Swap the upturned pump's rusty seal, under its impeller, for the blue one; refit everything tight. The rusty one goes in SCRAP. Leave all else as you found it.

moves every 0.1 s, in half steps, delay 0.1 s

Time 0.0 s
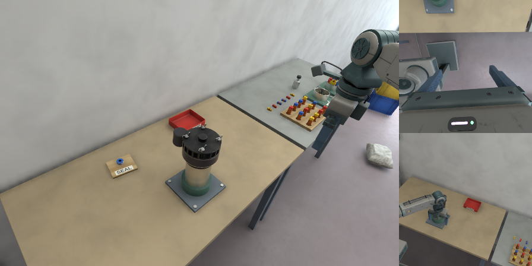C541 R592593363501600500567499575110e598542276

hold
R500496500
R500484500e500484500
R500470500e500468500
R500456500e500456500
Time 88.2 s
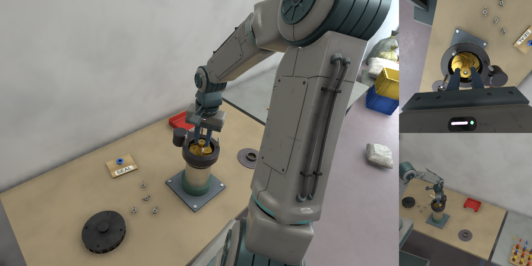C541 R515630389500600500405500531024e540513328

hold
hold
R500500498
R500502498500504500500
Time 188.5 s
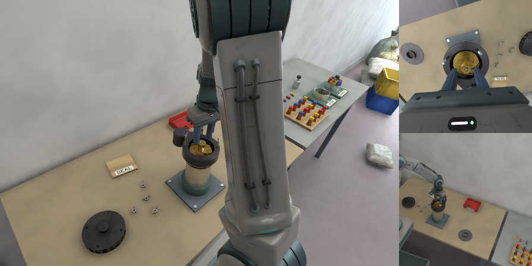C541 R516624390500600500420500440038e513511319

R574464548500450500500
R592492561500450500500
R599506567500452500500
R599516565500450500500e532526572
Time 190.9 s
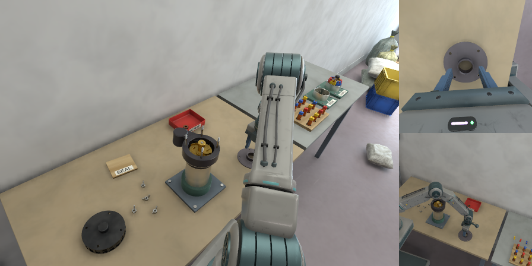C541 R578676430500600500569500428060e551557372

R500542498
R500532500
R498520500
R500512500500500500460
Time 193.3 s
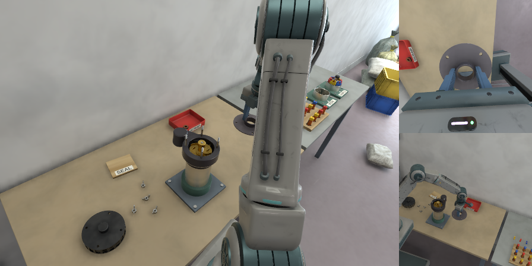C541 R557624416500600500569500428045e534520341

R415456444500474500500
R413464444500448500500
R410476441498414500500
R410482441498388500500
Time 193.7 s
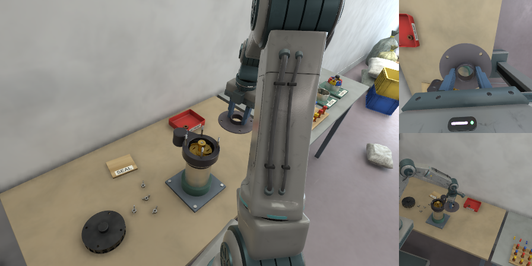C541 R540616405500600501584500446045e530512328

R408488441500374502500
R410496441500374502500
R423514448500374500500
R439528459500382500500
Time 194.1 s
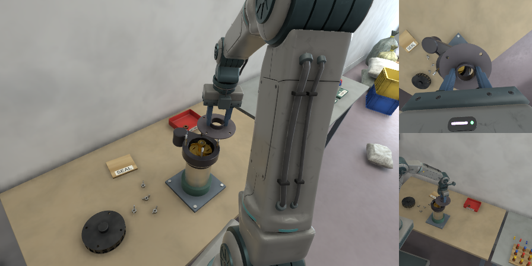C541 R521614393500600500596500530045e529509319

R466524479500422500500
R487510493500468502500
hold
R502498500
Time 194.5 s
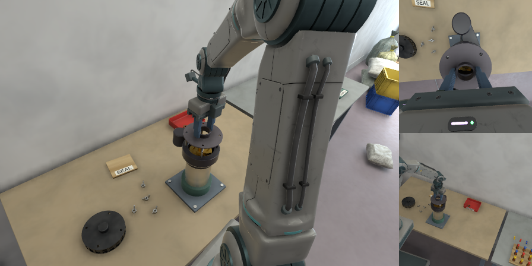C541 R515618389500600500572500569045e529509319

hold
hold
R500502500
R500506500
R500512500
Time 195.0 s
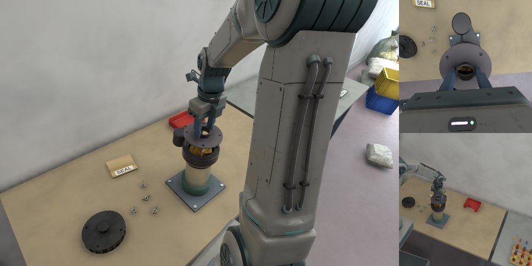C541 R515619389500600500573500569045e529509319

R500516500
R500520500e505506515
R500522500
R500518500
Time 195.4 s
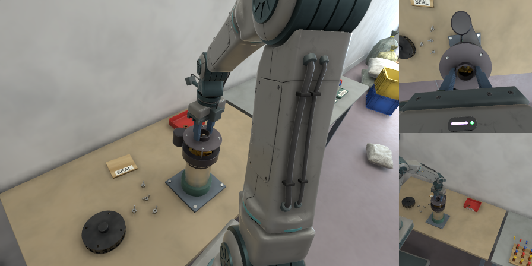C541 R515623389500600500573500569045e529510321

R500514500
hold
hold
hold
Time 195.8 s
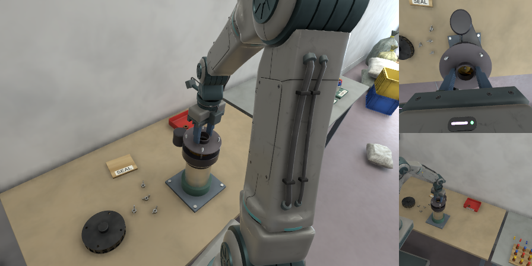C541 R515624389499600501573500569045e529510322

hold
R498502502498498498500
hold
R498502500500500500500
R500502500500502500500
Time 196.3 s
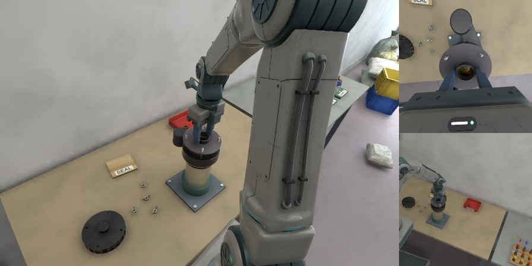C541 R515624389500600500572500569045e529510322

R500502500
hold
R502502500500498498500
hold
hold
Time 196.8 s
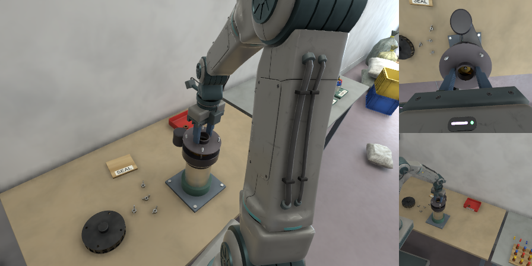C541 R515625389500600500572500569045e529510322

R500502502500502500500
hold
hold
R500500502500500498500
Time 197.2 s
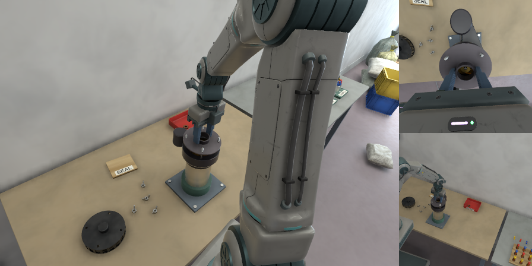C541 R515625389499600500573501569045e529510323

hold
hold
R500520500
R500538500
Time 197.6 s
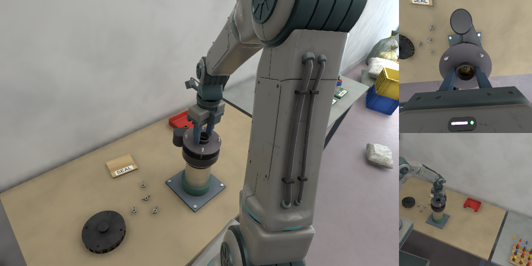C541 R515625389500600500572500569045e529510323

R500544502
R500528502
R500512500
hold
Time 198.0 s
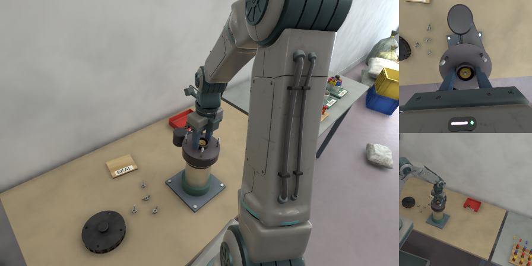C541 R515631390500600500572500569045e528512327

hold
R500504500500500502515
hold
hold
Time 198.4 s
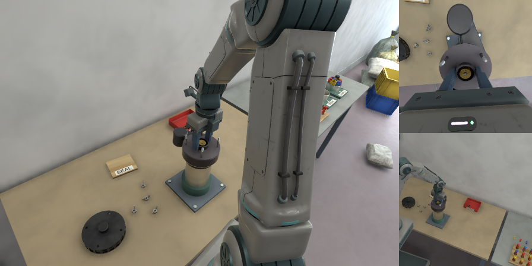C541 R515632390500600500572500569060e528512327

hold
R500498498
R500492500
R500484500
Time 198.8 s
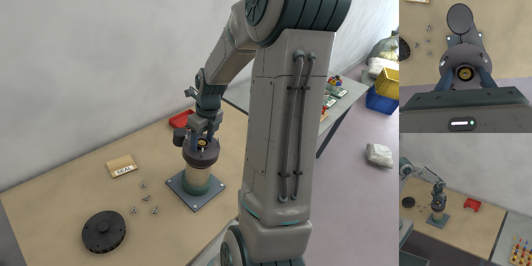C541 R515632389500600500572500569060e528512327

R500474500
R500466500
R500456500
R496450497
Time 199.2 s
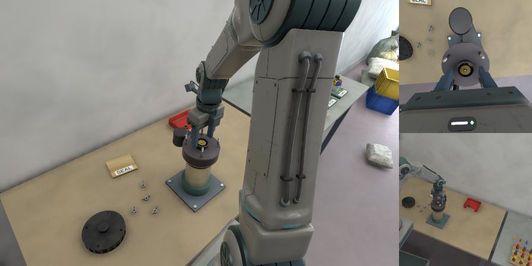C541 R515625389500600500572500569060e529510323

R475450483
R450460463500500500484
R425478446
R413496438
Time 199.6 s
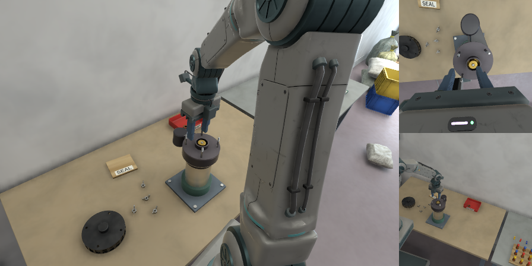C541 R506617383500600500573500569044e528507314

R406508432
R406516432
R408524432498500500500
R409530435
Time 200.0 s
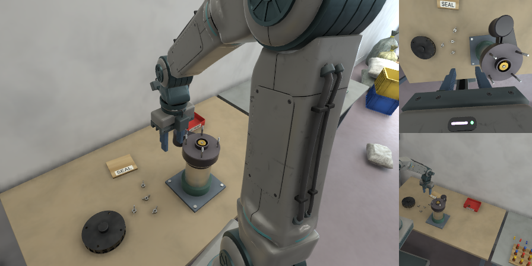C541 R487620370500600500573500569044e524507311

R411538437
R414544440500498500500
R418554441
R422562443
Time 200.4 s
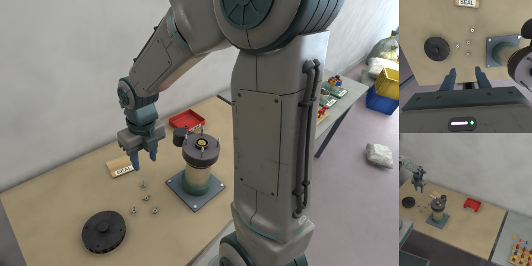C541 R470629358501600500572500569044e516509314

R427572447
R430578451
R436584454
R441590458
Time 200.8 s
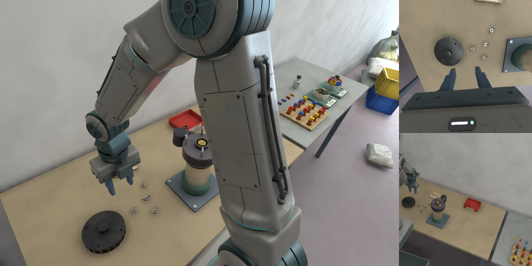C541 R454647346501600500572500569044e501516321

R448596463
R453598468
R460592474
R470582478
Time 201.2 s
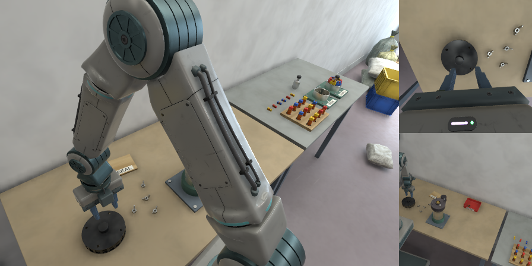C541 R445664340501600500572500569044e483527325

R482550486
R495520495
hold
hold
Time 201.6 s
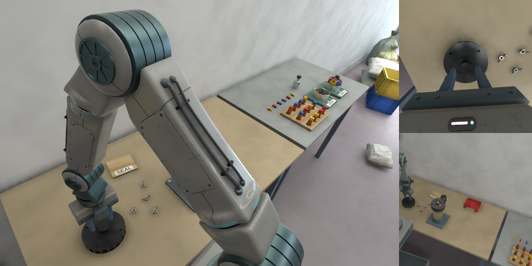C541 R443670339500600500572500569044e478532326

hold
R500518500
R500534500
R500540500
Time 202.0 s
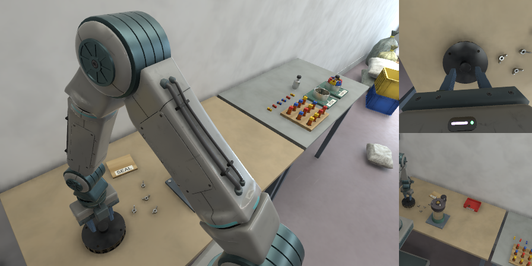C541 R443674339500600500572500569044e476534327

R500530500
R502518500
R500510500
R500506500
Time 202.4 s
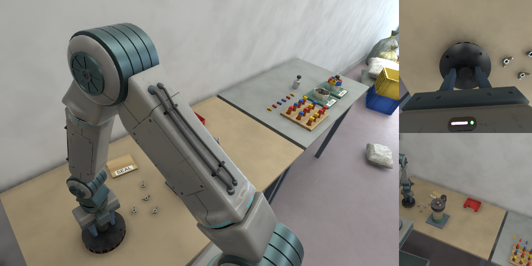C541 R443678339500600500572500570044e473537328

hold
hold
R500498500500500500460
R500498500500500500460
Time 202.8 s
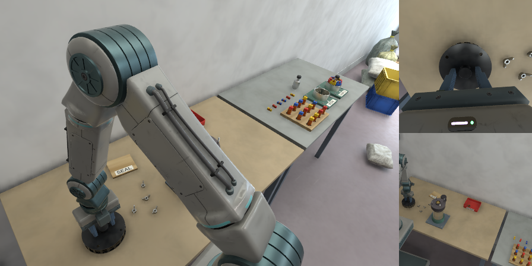C541 R443679339500600500572500570033e473538328

R500500500500500500467
hold
R500498500
R500488500
R502472500
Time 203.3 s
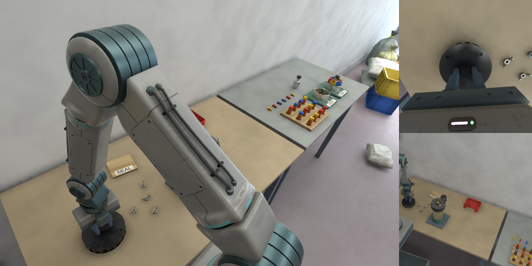C541 R443678339500600500572500570028e473537327

R504442501e540458494
R504412503e562442488
R509392508
R516384511
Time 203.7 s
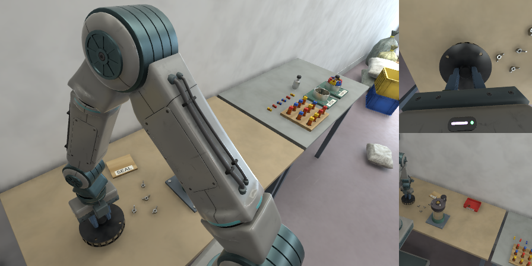C541 R444662340500600500572500570028e484527325

R523384517
R530386522
R541392529
R548398534
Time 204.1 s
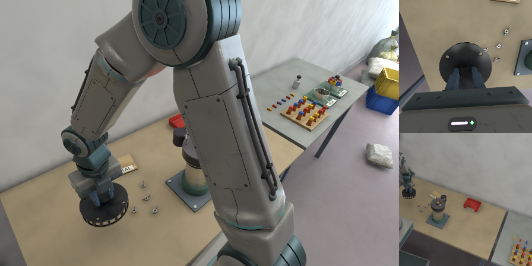C541 R450639344500600500572500569028e502514318

R559406542
R566414548
R575424554
R580434557
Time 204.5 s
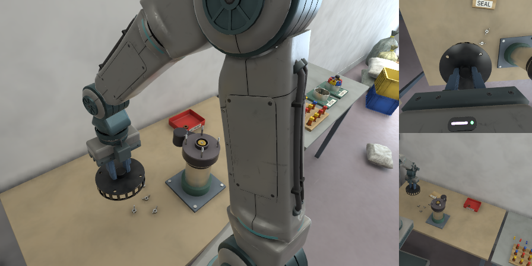C541 R463621353500600500572500569028e517508309

R587446562
R591454565
R592464568
R594470568
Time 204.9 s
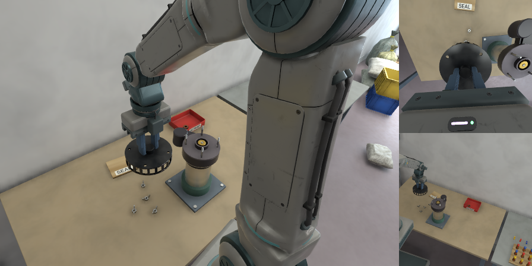C541 R481612366500600500572500569028e524506305

R596480570
R596484570
R598490571
R594496568
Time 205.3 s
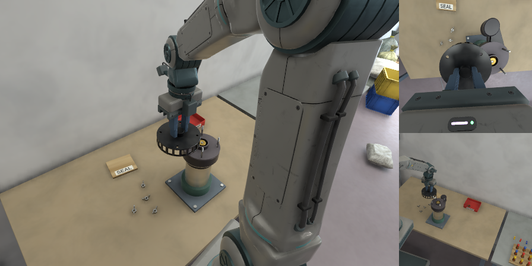C541 R504608381500600499572500569028e528506308

R584514560
R566528548
R537524528
R514510509
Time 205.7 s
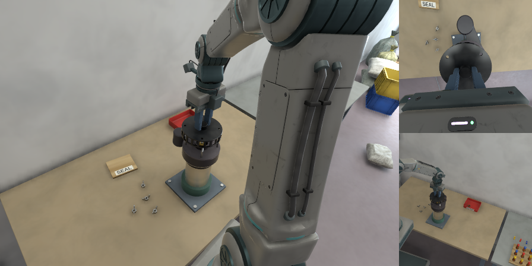C541 R515612389500600499572500569028e529508315

hold
hold
hold
R498512502
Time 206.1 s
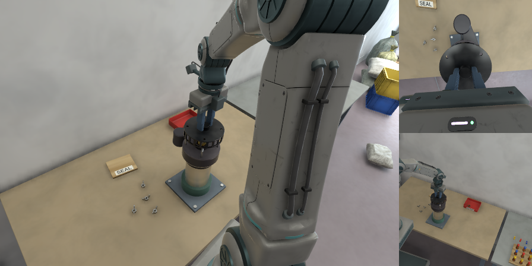C541 R515612389501600500572500569028e529508315

R498526500500502502500
R498536500
R500534500
R500526500
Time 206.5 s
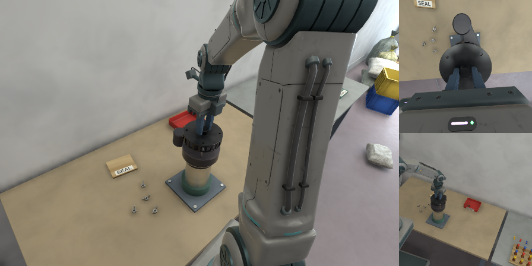C541 R515618389500600499573501569028e528509319

R500522500
R500522500
R500524500
R500520500
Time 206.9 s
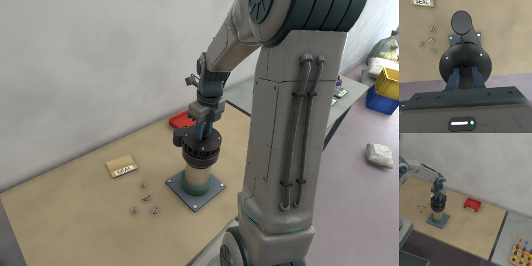C541 R515624389500600500573500569028e528510321

R500514500
hold
R500506500502500498500
hold
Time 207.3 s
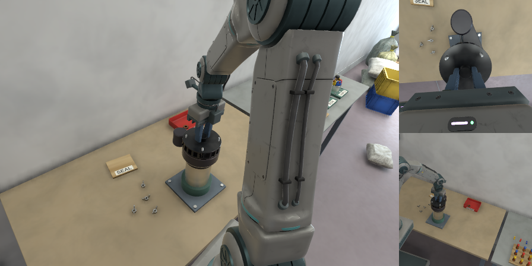C541 R515624389499600499573501569028e528510322

hold
hold
R502506498
R502506500
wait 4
R500506500
R500506500500498498500
hold
R500506500500500498500
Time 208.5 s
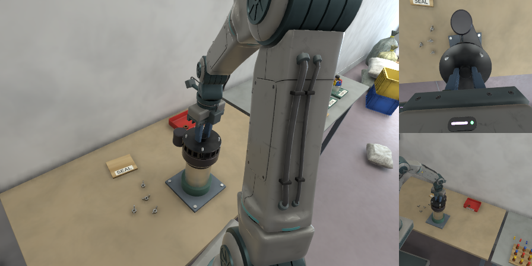C541 R515624389499600499572501569028e528510322

R500506498502502498500
R500506498502504498500
R502506498500502498500
R502506498500498498500
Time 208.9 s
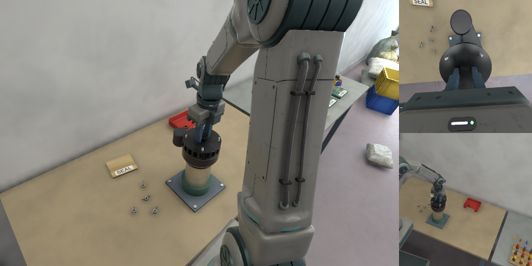C541 R515624389499600500573501568028e528510322

R502506500
hold
R500504502500502500500
hold
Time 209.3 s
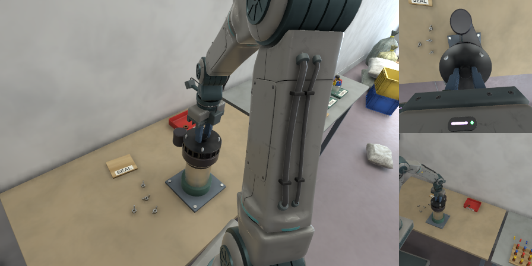C541 R515624389500600501572499569028e527510322

hold
R498504500
hold
hold
R498504500498500500516
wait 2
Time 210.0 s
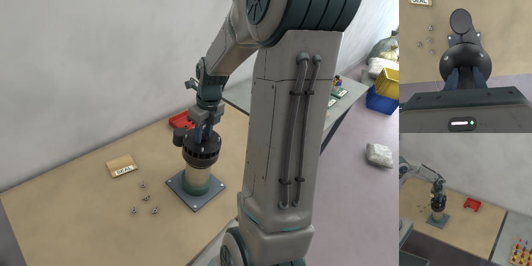C541 R515625389501600500572500569044e527510322

hold
R495484495500498502500
R483456484500494502500
R462446466502490500500
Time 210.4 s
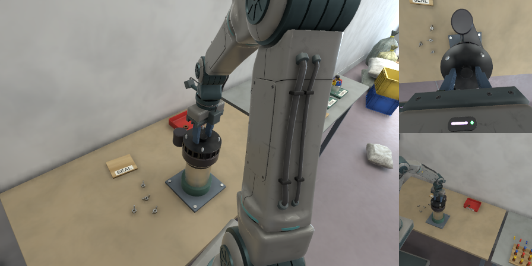C541 R514622388500600500571501570044e528509320

R438462445502488500497
R422490433500488500500
R419508428498488500500
R422526431498488500500
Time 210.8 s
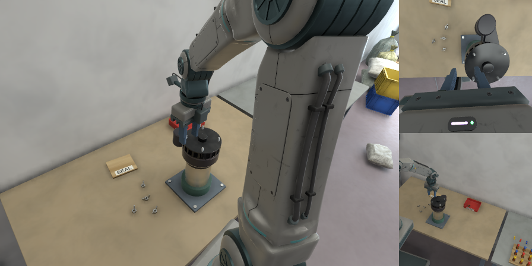C541 R500617376500600500565500576041e526507310

R427546436500488500500
R437568447500488500500
R448584455500488500500
R460594465498488500500
